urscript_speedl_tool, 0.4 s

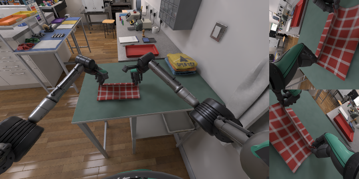R 10 475 506, 7 99 -12, -43 14 89, 0, tips 16 45 123, 22 56 125, 4 51 125, -13 47 122, -27 50 109. L -210 469 499, -28 96 0, -47 -14 -87, 0, tips 13 -46 124, 17 -55 126, 4 -51 126, -13 -47 122, -28 -49 109. Base. Head -8 45. Camera 1423, 0 73 69, 100 0 0

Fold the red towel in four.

speedl(in_tool([-0.016, 0.040, 0.030, 0.10, 0.01, -0.01]), a=5) # right
rq_move(255) # right
set_thumb([0.000, 0.000, 0.000]) # right
set_index([0.000, 0.000, 0.000]) # right
set_middle([0.000, 0.000, 0.000]) # right
set_ring([0.000, 0.000, 0.000]) # right
set_little([0.000, 0.000, 0.000]) # right
speedl(in_tool([-0.012, -0.040, 0.040, -0.07, 0.00, 0.01]), a=5) # left
rq_move(255) # left
set_thumb([0.000, 0.000, 0.000]) # left
set_index([0.000, 0.000, 0.000]) # left
set_middle([0.000, 0.000, 0.000]) # left
set_ring([0.000, 0.000, 0.000]) # left
set_little([0.000, 0.000, 0.000]) # left
set_base([0.000, 0.000, 0.000])
set_head([0.00, 0.00])
